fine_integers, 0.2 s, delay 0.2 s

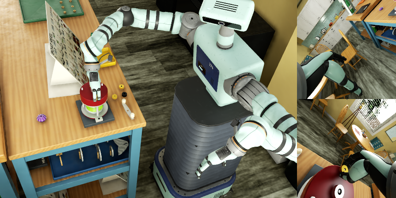R 586 -75 153, 0 -1 -100, 26 96 -1, 16, tips 12 26 103, 19 55 104, 4 54 104. L 356 448 249, 0 0 -100, -100 0 0, 81, tips 13 10 103, 18 -89 104, 3 -90 105. Base. Camera 841 877 1188, -32 -61 -73, -92 39 8
58606,-7463,15323,-4185,-31105,126,1559,1179,2623,10341,1942,5474,10439,410,5412,10386,35565,44833,24861,22206,-22189,9,8060,1269,1032,10331,1783,-8902,10426,343,-8951,10525,0,0,0

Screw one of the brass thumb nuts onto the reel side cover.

58454,-7287,15302,-17522,-26020,54,107,1561,4143,9854,1833,4691,10290,477,4788,10161,35573,44839,24849,22212,-22192,-8,8060,1269,1032,10331,1783,-8902,10426,343,-8951,10525,-3,-3,0
